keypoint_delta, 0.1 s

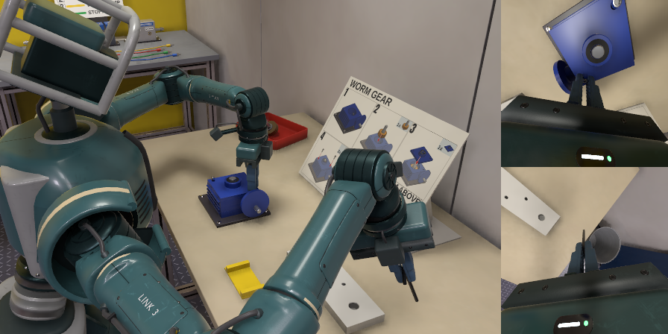R 222 482 573, 40 90 17, 90 -36 -24, 4. L -3 590 1032, 0 100 0, 27 0 96, 9. Base. Camera 666, -1 47 88, 100 2 0

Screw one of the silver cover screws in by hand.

R500500500504499499496502501 L500502499498500492500500509 B500500500
